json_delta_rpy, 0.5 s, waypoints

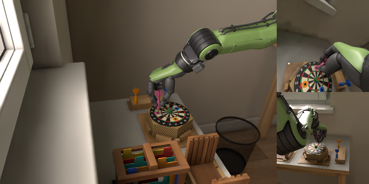R 422 -333 851, 5 6 -100, 82 -57 1, 1, tips 15 38 124, 25 55 125, 6 54 125, -10 43 56. Base. Camera 686 269 1295, -26 -81 -53, -95 30 2

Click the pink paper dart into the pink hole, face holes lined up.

{"arm": {"position": {"x": -24.3, "y": -21.1, "z": 0.6}, "rotation": {"roll": 0.0, "pitch": -0.1, "yaw": -3.3}, "grip": 0.00, "thumb": {"thumb_x": 1.9, "thumb_y": 14.9, "thumb_z": -5.4}, "index": {"index_x": -3.1, "index_y": -10.8, "index_z": -4.5}, "middle": {"middle_x": -0.5, "middle_y": -5.3, "middle_z": -2.7}, "ring": {"ring_x": 0.0, "ring_y": -0.2, "ring_z": 0.2}}, "base": {"forward": -0.1, "left": 0.0, "turn_left": 0.0}}
